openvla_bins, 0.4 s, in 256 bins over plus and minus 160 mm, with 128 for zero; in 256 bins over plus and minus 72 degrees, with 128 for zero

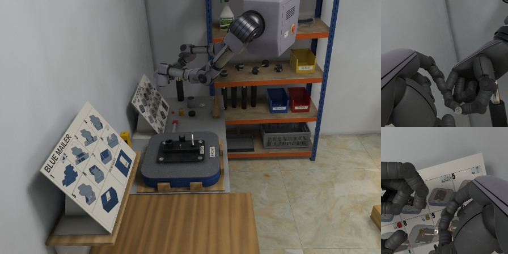R -145 -302 2187, -22 96 -19, -86 -10 49, 0, tips 15 38 108, 21 51 110, 5 45 63, -12 43 56, -28 40 51. L -155 -314 2150, 24 24 94, 48 81 -33, 20, tips 16 -22 108, 23 -71 110, 5 -43 74, -11 -40 66, -27 -38 60. Base. Camera 1143, -7 -85 -52

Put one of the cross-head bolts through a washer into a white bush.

128 128 128 128 128 128 0 128 128 128 128 128 128 128 128 128 128 128 128 128 128 128 130 129 131 131 116 130 52 128 128 128 128 128 128 128 128 128 128 128 128 128 128 128 128 128 128
